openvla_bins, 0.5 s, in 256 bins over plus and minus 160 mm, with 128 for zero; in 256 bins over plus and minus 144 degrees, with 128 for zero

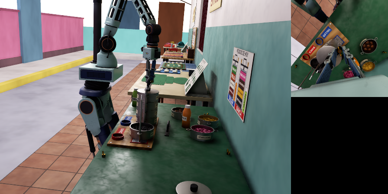R 26 -103 1573, -6 97 25, 61 -16 78, 24. Base. Camera 548, 5 -97 -25

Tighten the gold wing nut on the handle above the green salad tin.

129 110 124 131 85 117 44 128 128 128
